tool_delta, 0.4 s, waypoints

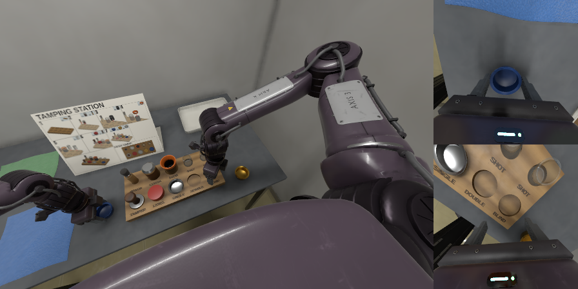R -6 565 259, 0 100 0, 37 0 93, 83. L -458 631 121, 0 100 -1, -41 0 91, 66. Base. Camera 657, 0 81 58, 100 0 0

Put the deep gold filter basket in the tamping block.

R413561507500500507500 L500500500500500500498
